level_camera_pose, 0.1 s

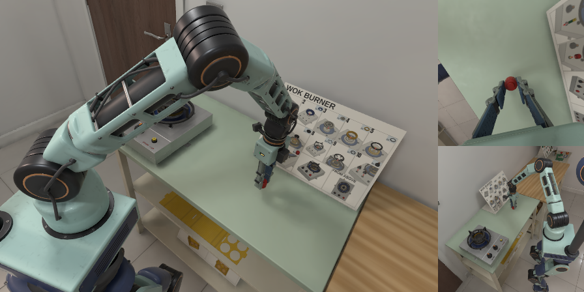R 196 667 566, 1 100 0, 72 -1 70, 30. Base. Camera 739, 5 68 73, 100 -7 0
R549667392501600500572499570030 B500500500

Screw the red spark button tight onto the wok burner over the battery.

R538664396501600501550499587000
